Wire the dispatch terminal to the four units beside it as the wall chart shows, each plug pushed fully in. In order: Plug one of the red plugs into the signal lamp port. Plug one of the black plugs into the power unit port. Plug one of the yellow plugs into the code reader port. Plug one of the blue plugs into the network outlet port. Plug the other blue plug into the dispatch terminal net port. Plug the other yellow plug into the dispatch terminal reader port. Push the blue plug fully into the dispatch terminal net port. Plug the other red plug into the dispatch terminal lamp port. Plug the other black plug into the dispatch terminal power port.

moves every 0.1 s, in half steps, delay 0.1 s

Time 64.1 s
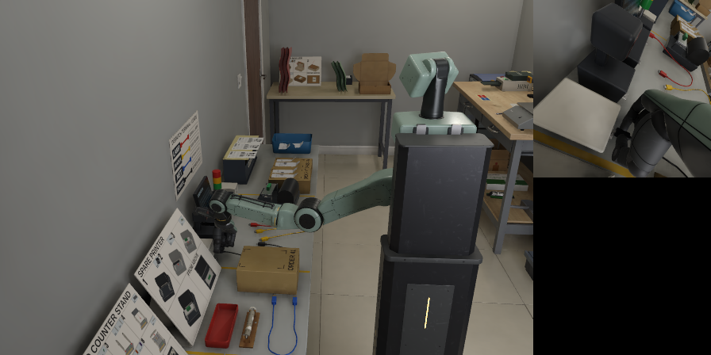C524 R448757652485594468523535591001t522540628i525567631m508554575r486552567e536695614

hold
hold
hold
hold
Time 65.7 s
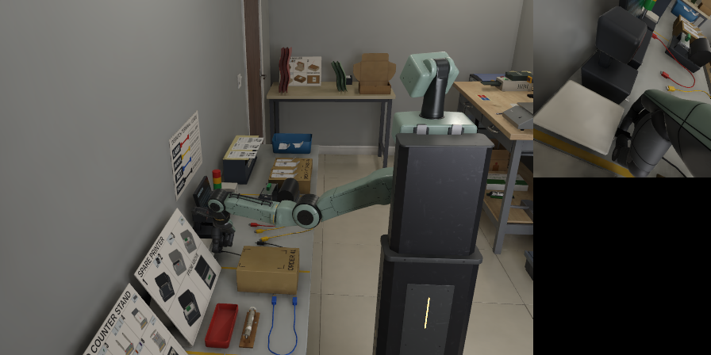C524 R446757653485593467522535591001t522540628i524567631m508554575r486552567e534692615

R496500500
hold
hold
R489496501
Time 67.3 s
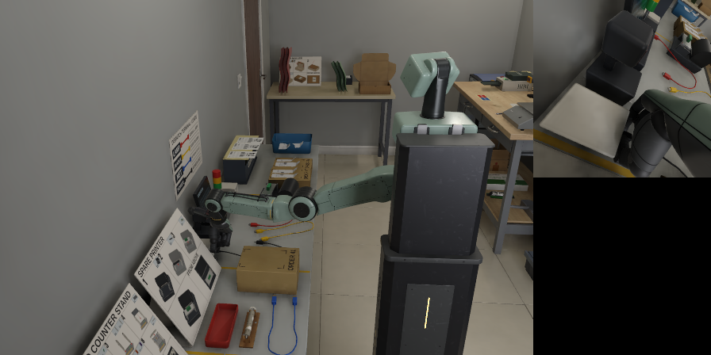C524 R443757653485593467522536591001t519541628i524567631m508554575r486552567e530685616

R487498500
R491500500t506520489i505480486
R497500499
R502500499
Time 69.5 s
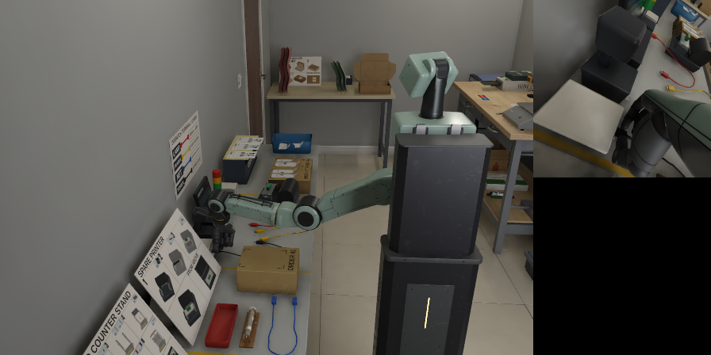C524 R448757652484593468522535591004t521539629i524573631m508552585r487549577e536696614

Rt501501500m500500503
Ri500499500
hold
Rt501501500
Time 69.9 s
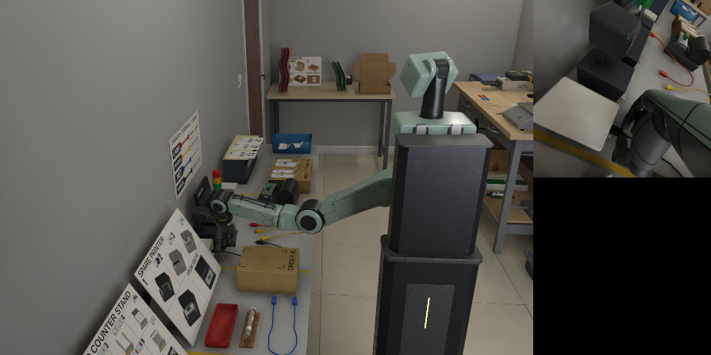C524 R449757652484593467522535591003t522540629i524572631m508552588r487549578e537697614

hold
R502490499t501497500i500504500
R508474498t501493501i499507500m500501501r500500501
R520460498t500492500i499507500
R537452500503500501500t499495500
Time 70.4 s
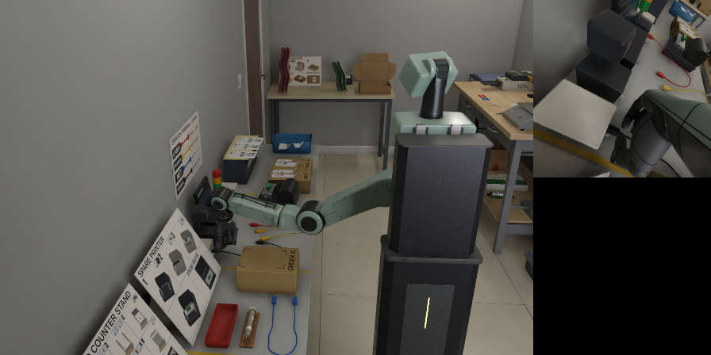C524 R451752652484593468522535591012t523534629i523578631m508553589r487549579e538699614

R554458507505500502500
R567476518510502501500
R576492527513502502500
R588500532515502503500
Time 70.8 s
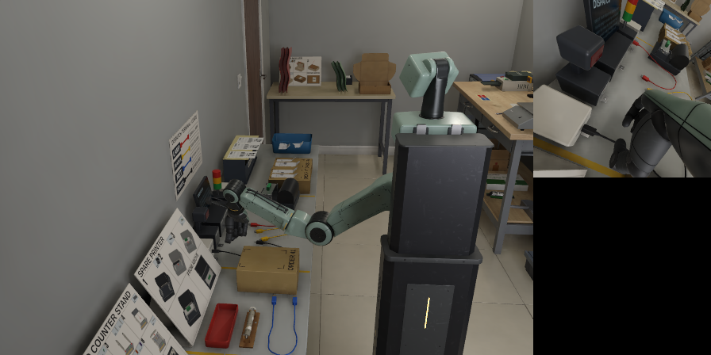C524 R464746656482595475522529593015t522532629i523580631m508553589r487549579e548712612

R598506538518504504500
R602508540518504504500
R603508542518502504500
R600508541520504503500
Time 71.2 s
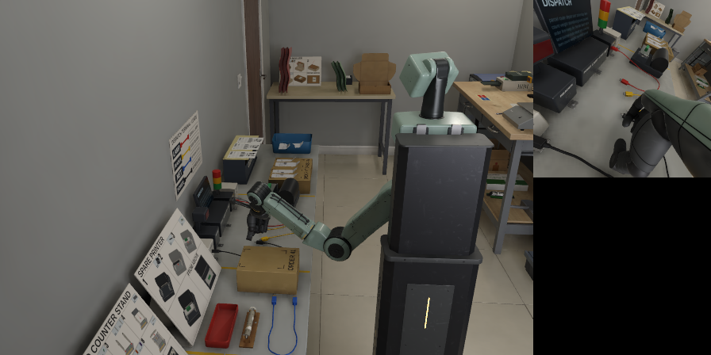C524 R486747665477597488523517596015t522532629i523580631m508553589r487549579e566726610

R600508541520504503500
R594508538518504504500
R582508533515504503500
R564506526514502501500
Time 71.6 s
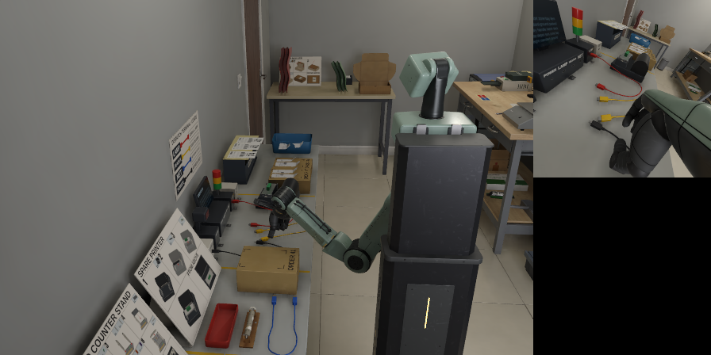C524 R506748673474596502525505597015t522532629i523580631m508553589r487549579e582736606

R545504519510502501500
R522502511
R506500503502500499500
R500500500
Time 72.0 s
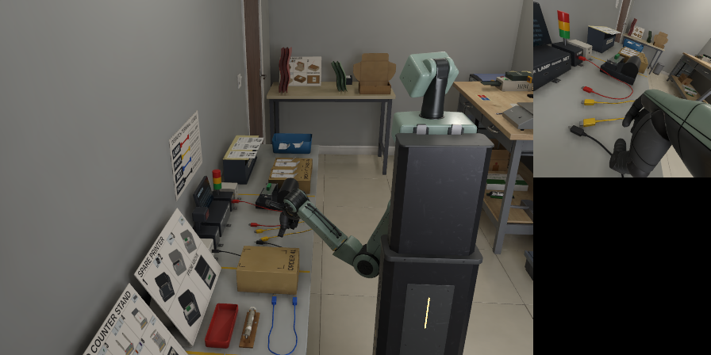C524 R512748676473596506526501597015t522532629i523580631m508553589r487549579e588738604

hold
hold
hold
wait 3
R487514500500504500500t500503500i500497500
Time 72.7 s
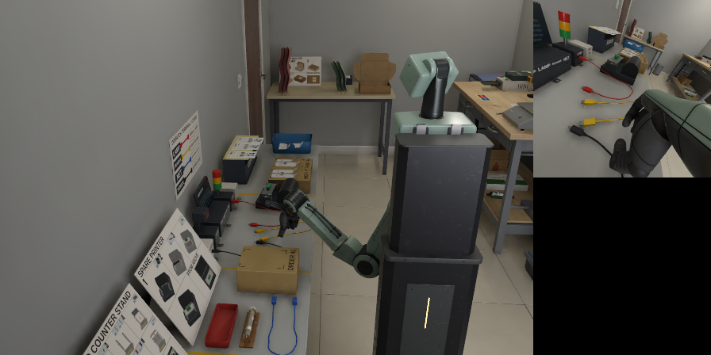C524 R512749676473596507526500597015t522532629i523580631m508553589r487549579e588738604

R473528501500508500500t500502499i500498499
R462538502500510500500t501509497i501492497m500500498r500500498
R462542502500510500500t500502500i500498500m499500500r500500501
R471536502503508501500t500501500i500498500r500500501
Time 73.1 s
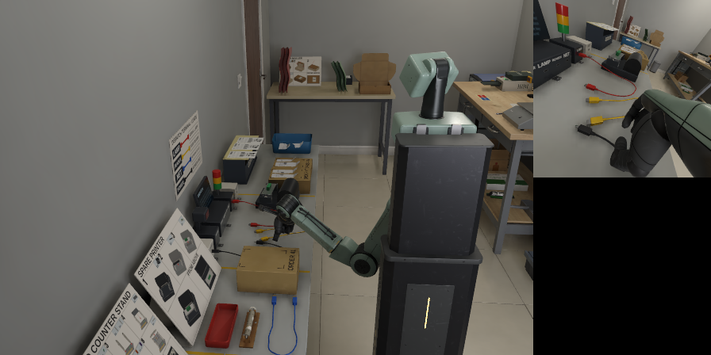C524 R505756677474596508532500595006t522539627i524574629m508553588r487549578e583736605

R481526499501506502500t501506498i501493498m500500498r500500499
R493524499t500499501i500500501m500500501r500500501
R498526501500500500500t500501500i500498500m500500501r500500499
R500528500t499497502i499504502r500500501
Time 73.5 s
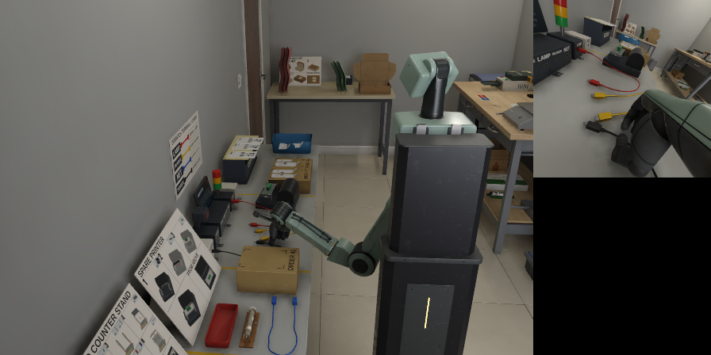C524 R502762677474596509535500594005t522539628i524573630m508553589r487548579e583736604

R500524500
R502514499
Rt500499500
hold
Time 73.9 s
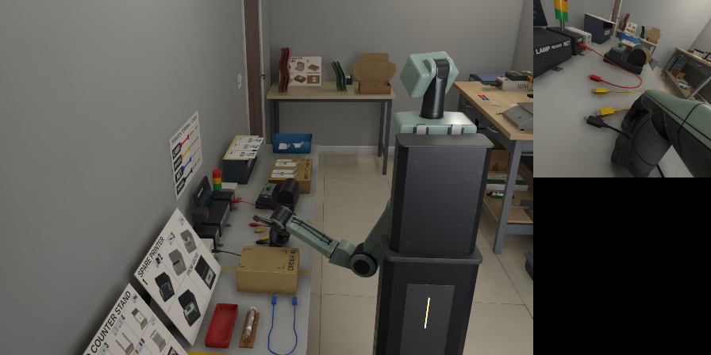C524 R502765677474596509535500594006t522539628i524575630m508553589r487549579e584736604

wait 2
Rt500501501i500499500
Rt500504501i501495501
hold
R501502502i501495500
Rt499503500i500495500
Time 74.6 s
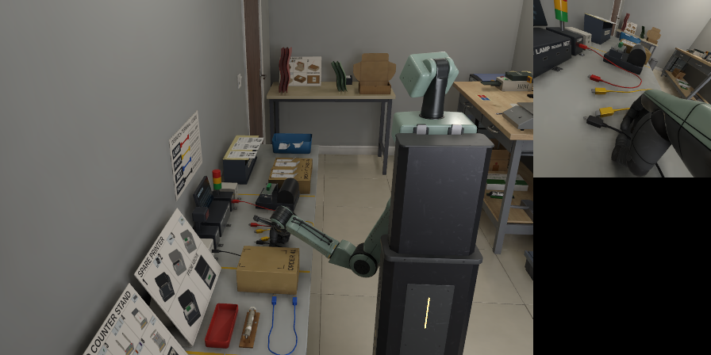C524 R502765677474596509535500594000t523542629i525570631m508553589r487549579e584736604

R500502500i500495500
Rt499503500i500495500
Rt500503501i501495500
Rt500503500i501495499
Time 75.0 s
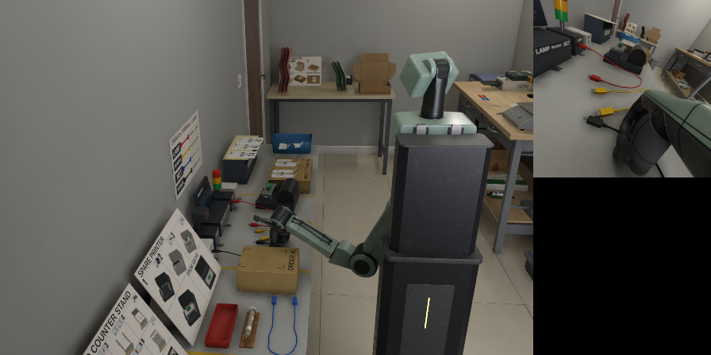C524 R502765677474596509535500594000t522545628i525564631m508553589r487549579e584736604

Rt500504501i501495499
Rt500504500
Rt500500499i500498499
Rt501508495i501491494m500500498r500500498
Rt502516491i503483489m500500496r500500496
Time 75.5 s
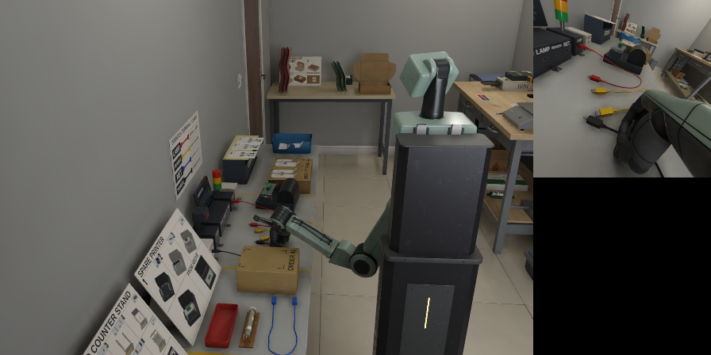C524 R502765677474596509535500594000t522545628i525563631m508553589r487549579e584736604

Rt504522487i505479485
Rm500500496r500500496
Rm500500496r500500497
Rt503519489i504482487m500500496r500500497
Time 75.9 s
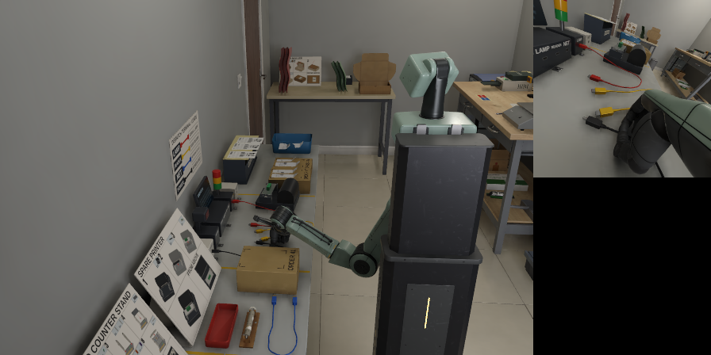C524 R502765677474596509535500594000t522547628i525561631m508553584r487549574e584736604

Rt503521487i504480485m500500496r500501497
Rm500500496r500501497
Rr500501497
Ri504480485m500500497r500501497
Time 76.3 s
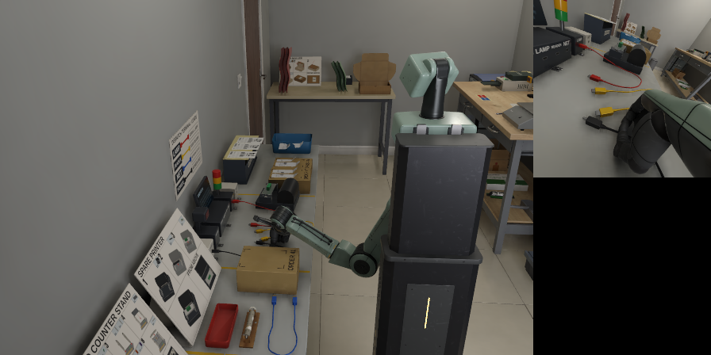C524 R502765677474596509535500594000t523547628i526561631m508553579r487550570e584736604

Rm500501497
Rr500501498
Rr500501499
R500500500
R503490494500496500500
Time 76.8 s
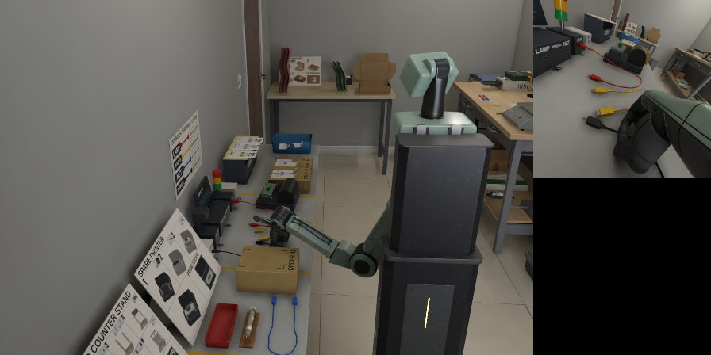C524 R502765677474596509535500594000t523547628i526561631m508554576r486551568e584736604

R506480485500490500500
R512482473500480500500t503517490i504483488m500500499r500501499
R519492460500470500500t502513493i503487491m500501498r500501498
R522498456500468500500t501511495i502489493
